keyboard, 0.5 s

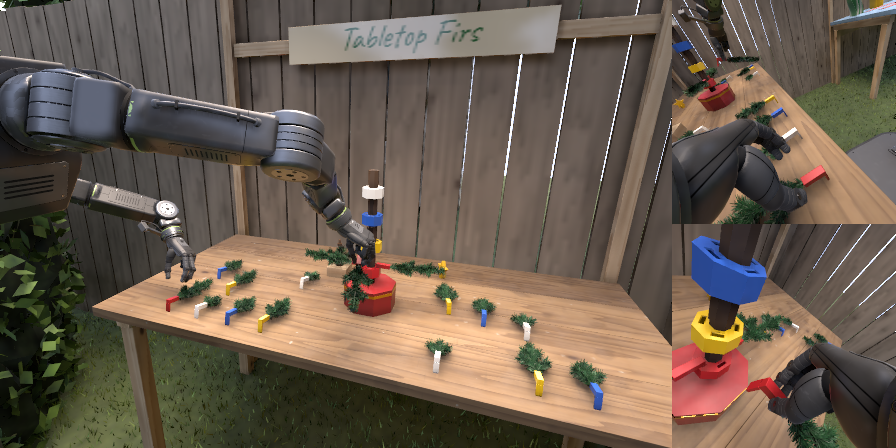R 63 357 870, 0 99 16, 99 3 -15, 7, tips 13 27 105, 20 46 106, 5 47 105, -9 36 47, -18 35 43. L -463 456 979, -14 92 -37, -94 0 34, 45, tips 13 -10 105, 20 -68 106, 5 -68 105, -8 -34 55, -17 -33 50. Base. Camera 541, 0 29 96, 100 0 0

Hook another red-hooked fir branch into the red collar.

R> d13 f16 w26 e7 l1 x7
